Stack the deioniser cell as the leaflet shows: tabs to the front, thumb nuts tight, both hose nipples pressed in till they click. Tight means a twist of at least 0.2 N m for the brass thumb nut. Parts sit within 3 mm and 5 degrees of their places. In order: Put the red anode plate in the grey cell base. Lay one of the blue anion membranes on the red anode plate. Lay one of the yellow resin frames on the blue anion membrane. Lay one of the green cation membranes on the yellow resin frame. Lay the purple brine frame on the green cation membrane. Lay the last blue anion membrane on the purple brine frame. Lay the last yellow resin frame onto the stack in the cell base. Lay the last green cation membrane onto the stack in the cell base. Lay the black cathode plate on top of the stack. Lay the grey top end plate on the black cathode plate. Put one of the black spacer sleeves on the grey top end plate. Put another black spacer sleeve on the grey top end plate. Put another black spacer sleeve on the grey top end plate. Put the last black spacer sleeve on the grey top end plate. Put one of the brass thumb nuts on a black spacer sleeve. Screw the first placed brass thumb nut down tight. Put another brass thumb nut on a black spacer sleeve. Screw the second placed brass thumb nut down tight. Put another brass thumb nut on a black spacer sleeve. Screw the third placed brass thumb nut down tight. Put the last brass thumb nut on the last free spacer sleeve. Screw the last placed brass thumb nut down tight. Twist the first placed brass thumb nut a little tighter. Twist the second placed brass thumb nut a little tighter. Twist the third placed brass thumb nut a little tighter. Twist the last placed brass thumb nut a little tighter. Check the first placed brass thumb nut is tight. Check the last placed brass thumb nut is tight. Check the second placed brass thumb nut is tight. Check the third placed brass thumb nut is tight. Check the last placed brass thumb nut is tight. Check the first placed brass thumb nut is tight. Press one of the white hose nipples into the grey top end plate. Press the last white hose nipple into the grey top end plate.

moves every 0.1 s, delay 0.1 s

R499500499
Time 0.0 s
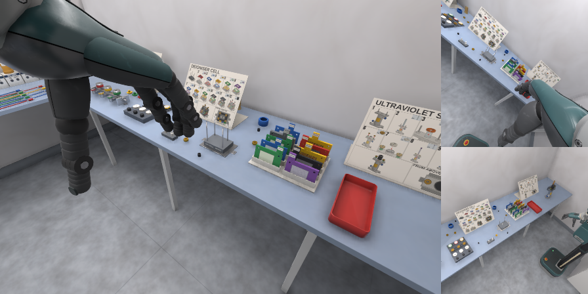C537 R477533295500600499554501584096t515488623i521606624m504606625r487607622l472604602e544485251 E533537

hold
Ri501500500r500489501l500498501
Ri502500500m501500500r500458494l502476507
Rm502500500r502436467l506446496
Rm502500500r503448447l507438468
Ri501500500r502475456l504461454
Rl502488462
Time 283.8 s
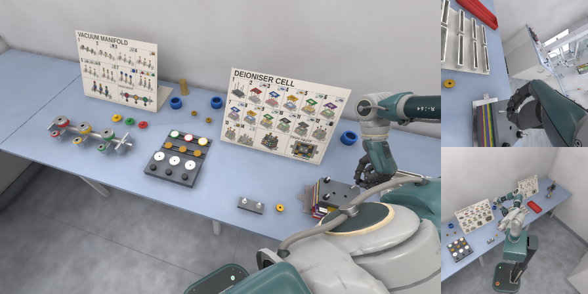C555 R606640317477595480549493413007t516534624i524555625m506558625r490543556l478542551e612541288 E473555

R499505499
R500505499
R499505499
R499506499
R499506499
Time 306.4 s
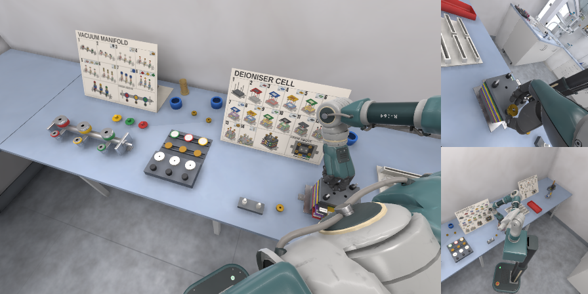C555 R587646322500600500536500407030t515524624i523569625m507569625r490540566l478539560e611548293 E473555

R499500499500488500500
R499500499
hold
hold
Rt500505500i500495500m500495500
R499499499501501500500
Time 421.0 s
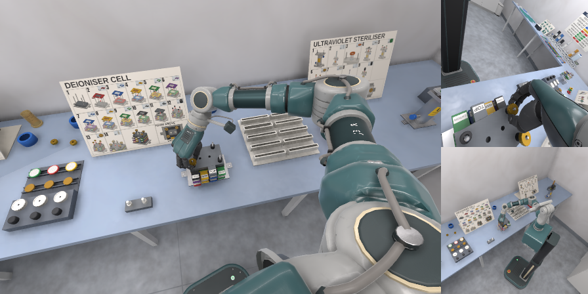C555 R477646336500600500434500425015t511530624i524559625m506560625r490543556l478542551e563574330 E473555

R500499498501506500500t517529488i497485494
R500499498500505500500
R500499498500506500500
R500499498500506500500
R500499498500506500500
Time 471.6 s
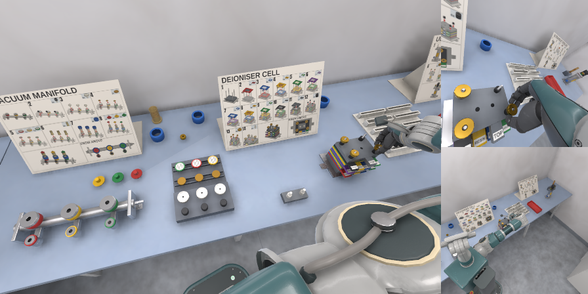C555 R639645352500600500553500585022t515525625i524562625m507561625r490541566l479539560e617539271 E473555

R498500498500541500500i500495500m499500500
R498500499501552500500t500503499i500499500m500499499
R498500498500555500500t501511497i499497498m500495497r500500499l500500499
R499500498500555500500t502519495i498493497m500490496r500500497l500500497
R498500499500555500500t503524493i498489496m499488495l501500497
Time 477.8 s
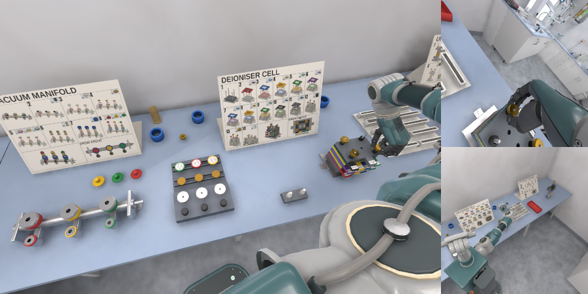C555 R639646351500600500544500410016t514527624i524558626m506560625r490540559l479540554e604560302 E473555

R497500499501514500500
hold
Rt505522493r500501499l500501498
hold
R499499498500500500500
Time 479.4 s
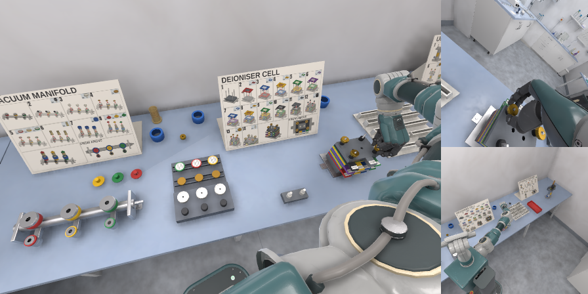C555 R639646351500600500534500406019t514527624i524560626m506561625r490542556l478542551e603562305 E473555

R498500500500477500500i500501500m500501500
R499500500500457500500t500497500i500501500m500502500
R499499499501445500500t500495500i499506499m500507500r500499502l500499501
R500499499500443499500t501497500i499509498m500508499r500499504l500499504
R500498499500443499500t501501500m501507499l500499503
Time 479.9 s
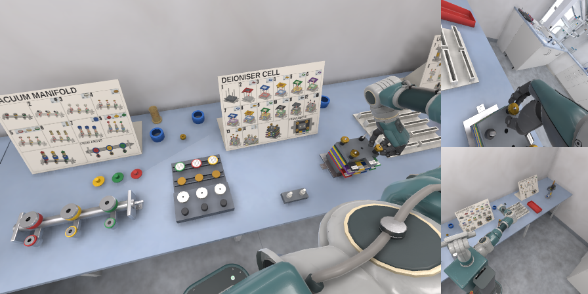C555 R638646351500600500586500448030t515522624i524566625m506568625r490541558l478541552e611554293 E473555

R500499499500443499500i500504500m501502500r500499506l501499505
R500498498500443500500t500502500i500499500r500499505e513478466
R499499498500443500500r500499505l500500503
R500499498500443500500i500499500m500499500r500500502l500500502
R500499499500445500500r500500502l500500502
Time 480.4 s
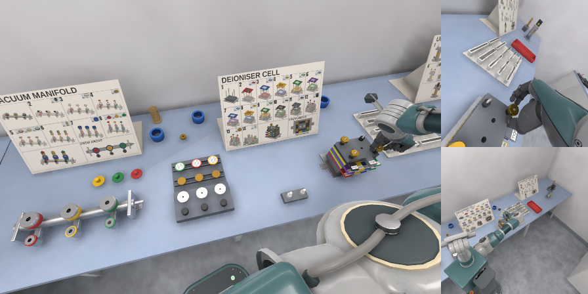C555 R638646352500600499590500543031t515524624i524569625m507570625r490540565l478540558e617543277 E473555

R500499498501452500500
R500499499501461500500
R500499499501474500500l501499501
R501499500501484500500
hold
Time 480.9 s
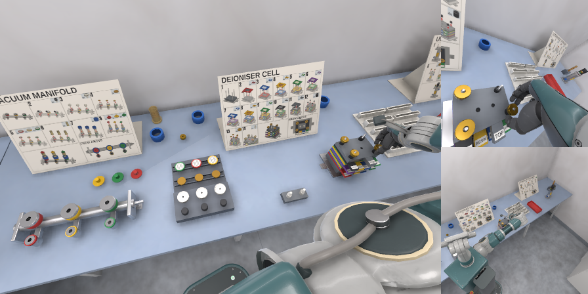C555 R638646352500600500550500587031t515524624i524570625m507569625r490540566l479539560e617537273 E473555

R500499499500498500500
R499499499500500500500
hold
hold
Rt500504500i500496500m500495500
R499500499500501500500
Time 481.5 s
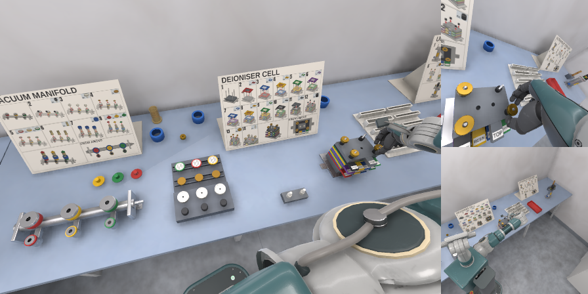C555 R639646351500600500548500588031t515524624i524569625m507569625r490540566l479539560e617537273 E473555

R499500499500502500500t500504500i500496500m500495500
R499500499500502500500t500499500i500496500m500495500
R499500500500502500500i500496500m500495500
R499500500500506500500i500496500m500495500
R499500499500524500500i500495500m500495500
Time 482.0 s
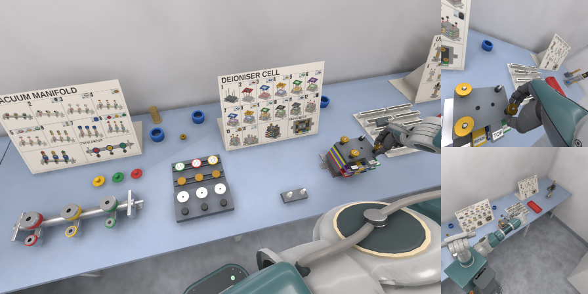C555 R639646352500600500550500586022t515525624i524563625m507561625r490540566l479539560e617537273 E473555

R498500498500545500500i500495500m500499500
R497500499501557500500t500502500i500499500m500499500
R498500499500560500500t501510498i499497499m499495498r500500499l500500499
R498500498500560500500t502519495i498493497m499490495r500500497l500500497
R498500498500560501500t503524493i498490496m499488494
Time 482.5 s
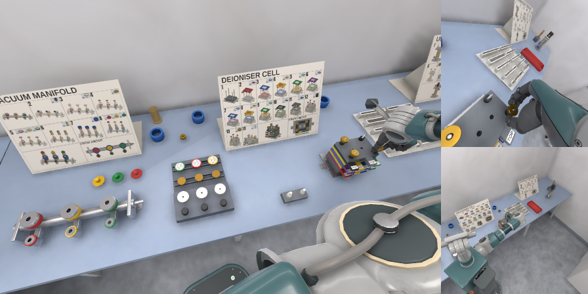C555 R639646351500600501597500523019t515526624i524559625m506560626r490540566l479539559e616546281 E473555

R498500498500561501500t502522493r500500497l501500497
R498499498499561501500t502522493i499490496m499487494r500500497l501501497
R497499498499561501500
R497500499500559501500m500486494r500500497l500500498
R497499499500555500500i498491497r500500497l500500498
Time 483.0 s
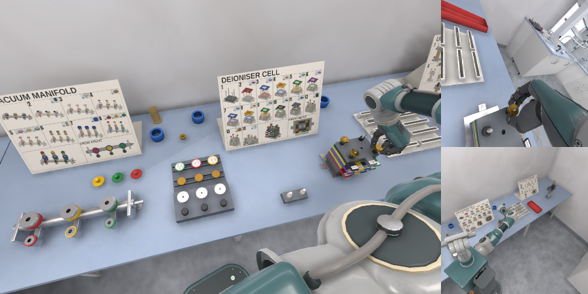C555 R639646351500600500570500428016t515528624i524558625m505560626r491540561l479540555e607558298 E473555

R497499499500550500500e470528537
R497500499500539501500r500501497l500501498
R497499500501522501500
hold
Rm498485493r499501499l500501499
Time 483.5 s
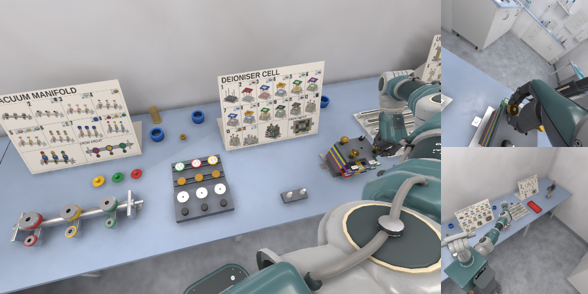C555 R639646351500600500513500401016t515528624i524559625m508561626r491541557l479540552e599566308 E473555

hold
R498499498500500500500
Rr500502499
hold
hold
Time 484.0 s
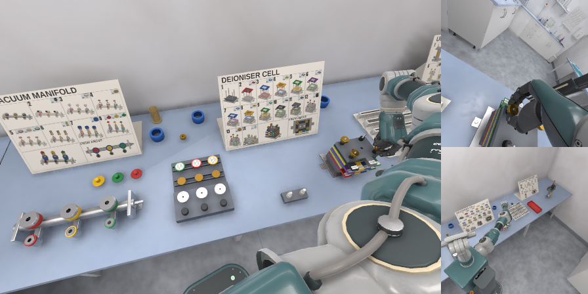C555 R639646350500600499512499401016t515528624i524558625m507560626r490543556l478541551e598566308 E473555

R497499500501499500500t502519494i498492497m498486494
R497499501501498500500t501509498i499496499m499494498
R497500501501497500500t500499500i501500500m501500500
R497500501501495500500i500501500m501501500
R498500500501482500500t500498500i500501500m501501500
R498500500501467500500t499497500i499501499m500501499
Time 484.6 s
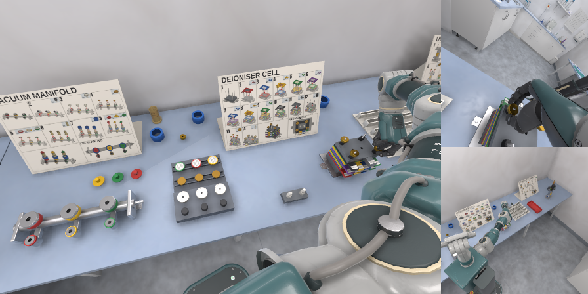C555 R638646351501600500516500401020t516527624i525561626m508563627r490543556l478541551e599565308 E473555

R499500499500455500500t500496500i500502499m500503499
R500499499500448500500t500496500i499506499m499508498r500499502l500500503
R500499500500445500500t500499500i499507499r500498506l500499503
R499498499500444500500i499506500m499505499r500498504l501498506
R499499499500445500500i500501500m499500500r500497504l500499504
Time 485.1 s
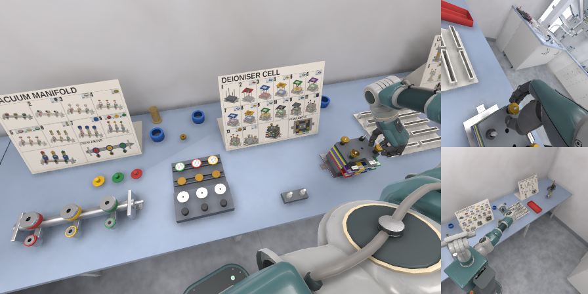C555 R638646351500600500584500446032t515523624i523569625m507571625r490541560l478541554e611553292 E473555

R500499498500445500500i500499501r500498503l500500503
R500499499501445499500m500498500r500499503l500500502e512481468
R500499498501445499500r500500502
R499499499500445500500r500500502
R500499498500445500500l500500501
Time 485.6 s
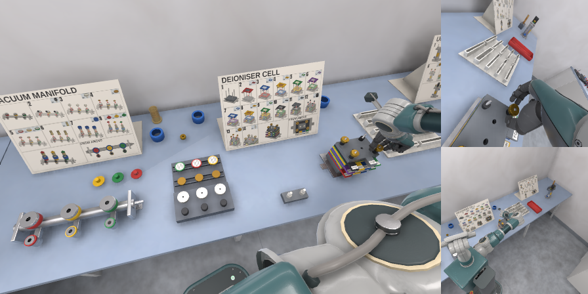C555 R638646352500600500593500537031t515524624i523569626m506570625r490539564l478540558e617543276 E473555

R499499499500450500500r500501501
R500499499501461500500r500501501
R500499500501470500500l501499501
R500499500501473500500
R499498500500473500500
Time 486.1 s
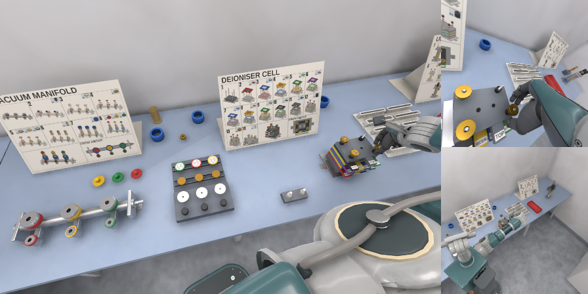C555 R638646352500600500545500589031t515524624i523569626m506570625r490540566l479539559e616536274 E473555

R499499500500473500500
R499500500500473500500
R498500499500473500500
R498500499500468500500
R498499499500458500500
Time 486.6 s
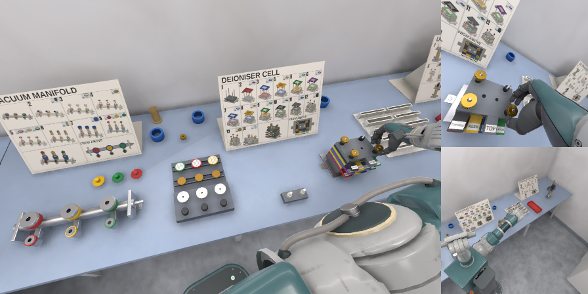C555 R638646352500600500499500600031t515524624i523569626m506569625r490540566l479539560e613535284 E473555

R499499499500453500500
R499500498499457500500
R498500498499468500500t499502501
R498499498500479500500
R498498499500488500500t500501500
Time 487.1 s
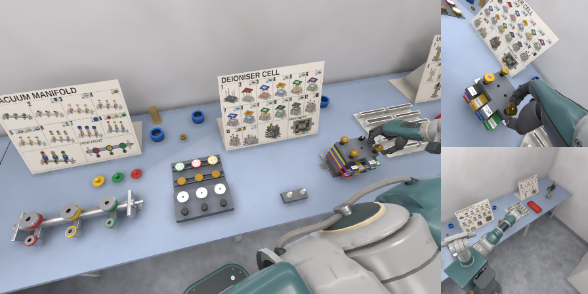C555 R638646351500600500437500577030t515524625i523569626m506569625r490540566l479539560e612546290 E473555

hold
R499500499500499500500
hold
hold
Rt500502500i500497500m500499500
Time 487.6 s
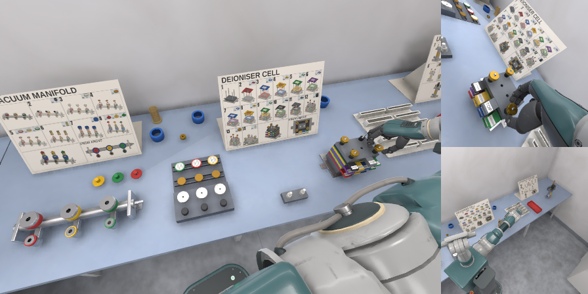C555 R638646352500600500431500572030t515525624i523569626m506569625r490540566l479539560e612548290 E473555

R498498499500501500500t500504500i500494500m500496500
R498498499500502500500t500504500
Rt500499500i500494500m500496501
R498499499500502500500t500499500i500494500m500496501
R498499499501506500500i500494500m500495500
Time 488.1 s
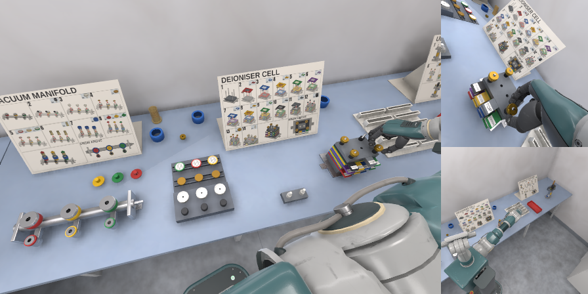C555 R638646352500600500433500574023t515525625i524562626m506565626r490540566l479539560e612547290 E473555

R499499500501524500500i500500499m500494500
R499499500501545500500m500494500
R499499499501557501500m500495500
R499499498501558501500i500501500m500494499
R499499498500548500500t502508499i500499500m500497499
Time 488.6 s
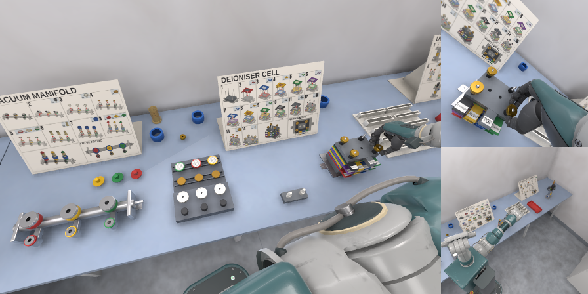C555 R638646352500600501497499600022t514523625i524562625m507559626r490540566l479539560e613534284 E473555

R499500497499537500500t502516496i499495499m499493496r500501498l500501498
R499501497500529500500t502524493i499491497m499489494r500500497l500500497e511514476
R498500498500527500500t503524493i499491497m499487493
R498500499500535500500i499490496m499485493r500500497l501500497e505514492
R498500500500548500500r500500497
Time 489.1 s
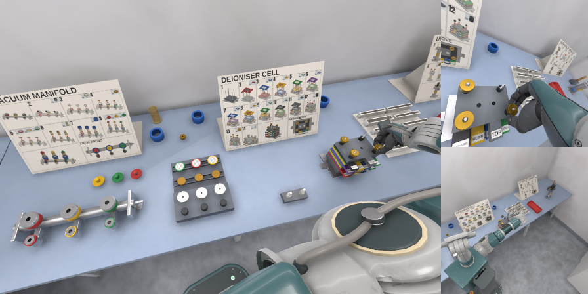C555 R638646352500600500546500589016t514528624i524560625m506559626r490540563l479539557e616536274 E473555

R498500500500557500500l501501498
R498500500501560500500m500486493r500500497l500500498
R498500500500560500500
R497500500500560500500r500501497l500500498
R497500501500561501500
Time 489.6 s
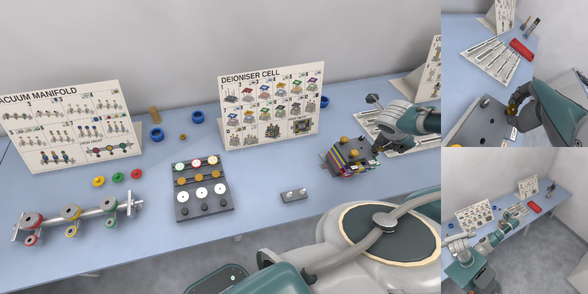C555 R639646351500600500600500502016t514528624i524560624m508558626r491540559l479539553e615547283 E473555

R497500501500561501500
R497500501500561501500i498491497r499501499l500501499
R497500501500560501500
R497500502501557500500
R497500502501552500500r500501499l500501499
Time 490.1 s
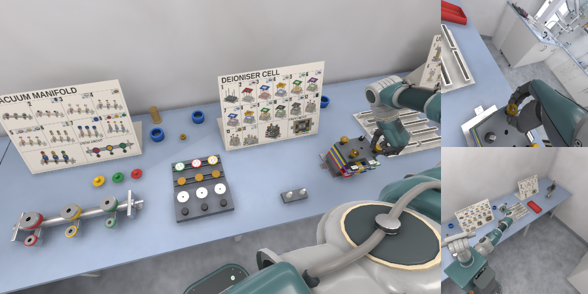C555 R638646351500600500553500415016t513528624i524560624m508559626r490542557l479541552e606559300 E473555

R497500501501545500500
R498500501501529501500
R498500501
R498500501501502500500
Rt505521493m497484492r500501499
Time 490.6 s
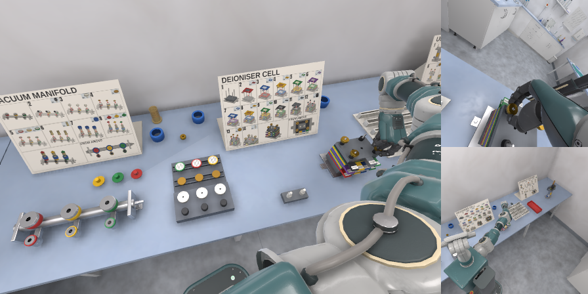C555 R638646351500600499513499401016t513529624i524560625m508559626r490542556l478541551e599566308 E473555

hold
R498499498500500500500
R498499498
Rt502521493i497488496m501487494
hold
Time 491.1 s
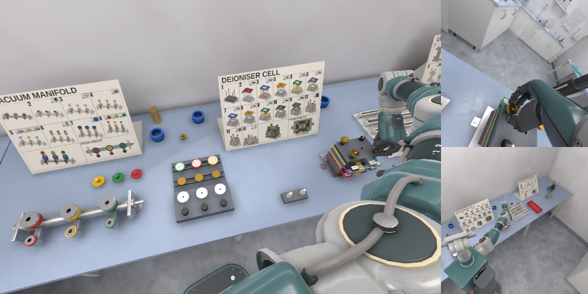C555 R638646350500600499513499401015t516529624i524561625m504556625r490543556l478542551e599566308 E473555

R498499497500500500500
R499499498t500521493
R499499498
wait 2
R499499499501499500500t499511497i499494498m500494497
R500500500502499500500t500501500i500500501m500499500
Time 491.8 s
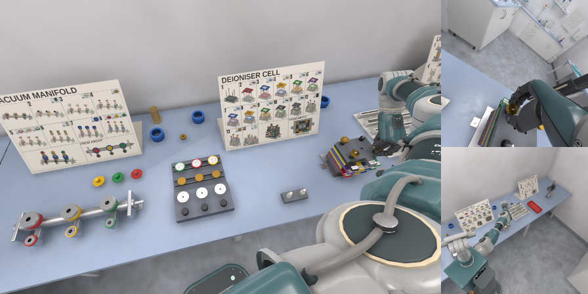C555 R638646350500600499513499401016t517528624i524561625m505556625r490543556l478542551e599566308 E473555

R500500500502498500500t500499500i500501500m500501500
R500500500501495500500t500498500i500501500m500501500
R500500500500482500500t500498500i500501499m500501499
R500500500500467500500t500497500i500502500m500502500
R501500499501455499500t499495500i500505499m500510499r500498504l500500502
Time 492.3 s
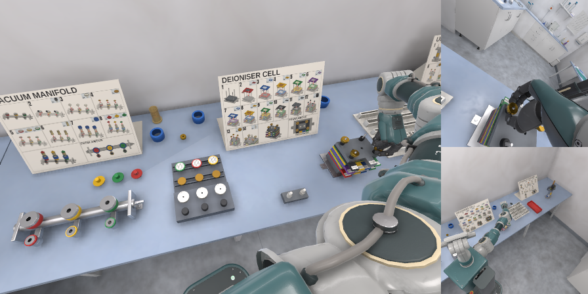C555 R638646351500600499529500404022t516526624i524565626m505560626r490543556l478542551e603563304 E473555

R501500499501449499500t499498500i499506499m501512499r500499503l500499503
R500499499500445499500i500504500m502511499r500498507l501497504
R499498499500444500500t499501500i500501501m502503500r500499504l501498505
R499498499500445500500m501498501l500500503
R499498498500445500500r500500502l500500503
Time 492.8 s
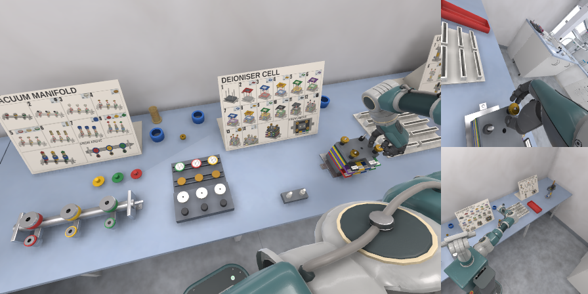C555 R638646351500600500593500463033t515524624i524570626m507572625r490541562l479539556e613550289 E473555

R499499499500445499500r500500502e510477472
R499499499500445499500l500500502
R499500499500445500500r500500502
R500499499500445500500
R500499499500445500500r500500502l501500501
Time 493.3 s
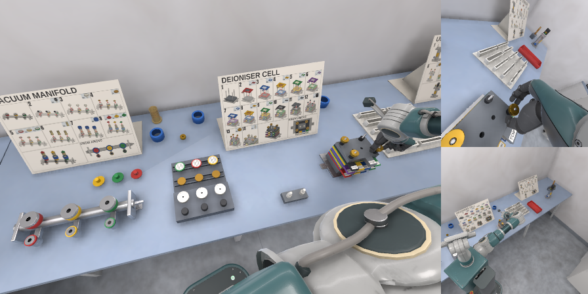C555 R638646352500600499584500554031t515524624i524570626m507569626r490540565l478539559e616539277 E473555

R500499499500445500500
R500499500501445500500
R500498501501445500500
R499499500501445500500
R500499499500445500500
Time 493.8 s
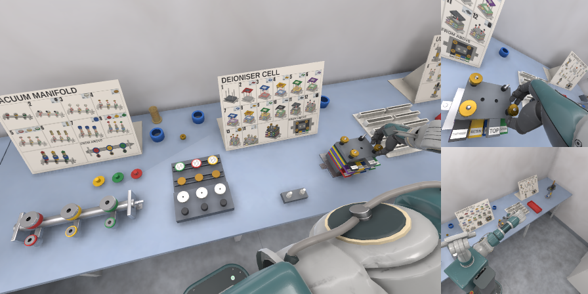C555 R638646352501600500504500600031t515524624i524570626m507569626r490540566l479539560e614535282 E473555

R500499498500449500500
R500500498499458500500
R499500499499469500500
R499499500500480500500
R499498499500489500500
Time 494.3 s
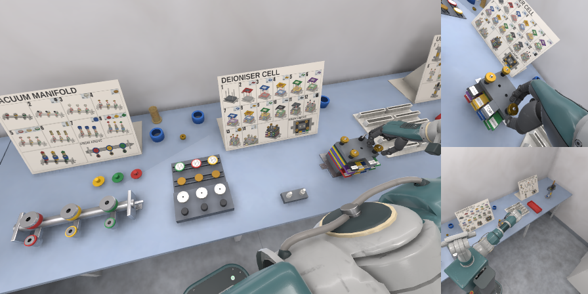C555 R638646351500600500436500577031t515524624i524570626m507569626r490540566l479539560e612547288 E473555

hold
R499499499
hold
hold
hold
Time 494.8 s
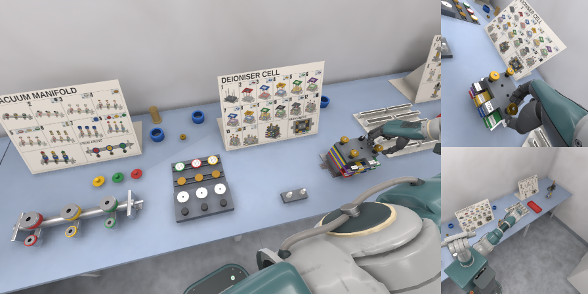C555 R638646351500600500431500573031t515524624i524570626m507569626r490540566l479539560e612548289 E473555

hold
hold
R498499500
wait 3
Rt500505500i500493500m500494500
R498499500500501500500
Rt500502500i500493500m500494500
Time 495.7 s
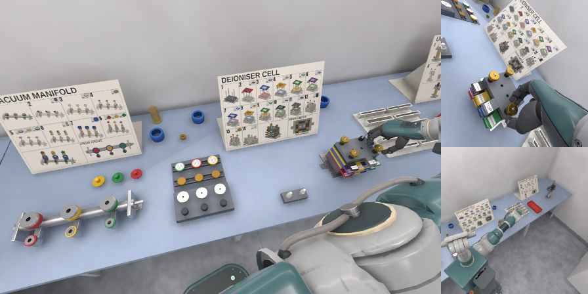C555 R638646352500600500431500573029t515525624i524568626m507568626r490540566l479539560e612548289 E473555

R498499500501502500500t500499499i500493499m500494499
R498499500501502500500i500493499m500494499
R498499500500506500500i500494500m500494500
R499499500500524500500t500501500i499500500m500495500
R500499500500545500500t500501500m500495500
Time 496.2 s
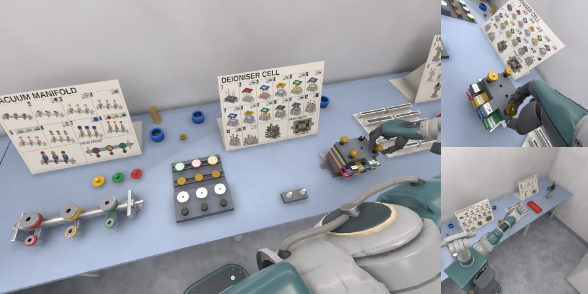C555 R638646352500600500437500578021t515523624i524558626m507558626r490540566l479539560e613545288 E473555

R500498499501557501500
R500499499501560501500t502510498i499493498m499497498r500500499l500500499
R500499498501561500500t503519496i499488497m499493496r500500497l500500497
R499500498500561500500t504526493i498486496m499490494e509506476
R498500498500561501500i498489496r500500497
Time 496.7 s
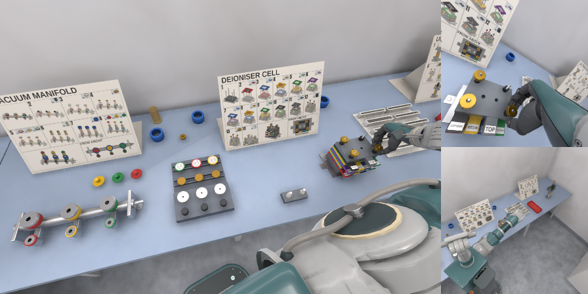C555 R639646352500600501529499596017t513524624i524556625m506555625r490540564l479539558e616536276 E473555

R498500499500560500500i497487495m499489494r500500497l501500498
R497500499500560500500l501501498
R497500499500560500500r499500497l501501498
R496500500500561501500i498486495m500489495r499500497l500500498
R496500500500561501500
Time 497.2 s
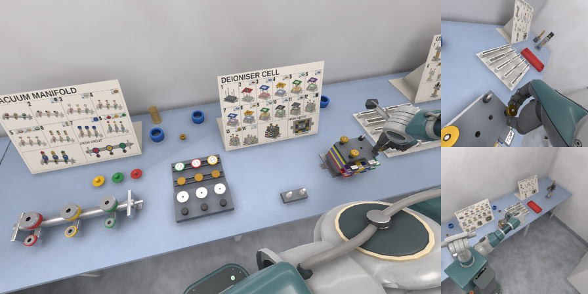C555 R639646351500600501597500524016t513525624i523557626m506555625r490540560l479540555e615545282 E473555

R496500501500561501500t506523493r500501497l500500498
R496500502500560501500
R496501502500560501500
R496501503501560500500t507523493m498488494r500501499l500501498
R496501503501555500500
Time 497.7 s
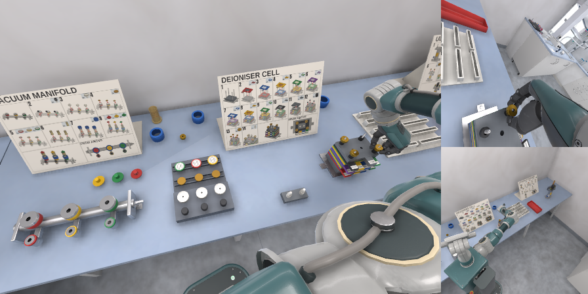C555 R639646350500600500570500429016t512526624i524556626m507556626r490541557l479540553e607558299 E473555

R496501503501550501500
R497501503501539501500t508522494i496485494r500501499l500501499
R497501503501522500500
hold
hold
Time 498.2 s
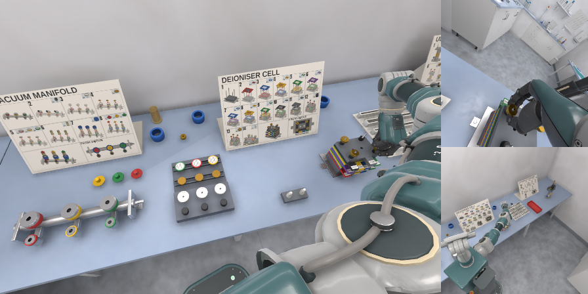C555 R638646351500600499513499401016t515527624i524558627m506556626r490542556l478542551e599567308 E473555

R499499499500500500500i497482493
hold
hold
hold
R498499498500500500500
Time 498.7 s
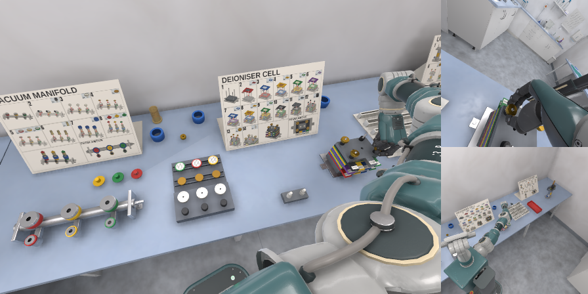C555 R638646350500600498513498401016t516526624i525557626m506555625r490543556l478542551e599567308 E473555

hold
Rt504523493i495483492m500490495
hold
hold
R499498498500500500500m499492496
hold
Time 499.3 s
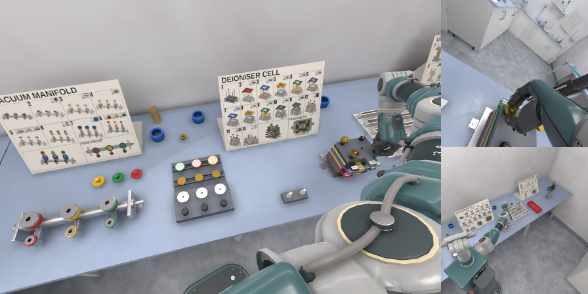C555 R638646350500600497513497401015t516525625i524557626m507554625r490543556l478542551e599567308 E473555

hold
hold
R499500501502499500500t502514496i497490496m500495497
R500501504503499500500t500502500i500498500m500499500
R500501504503498500500t500499500i500501500m500501500
R500501503502495500500t500497500
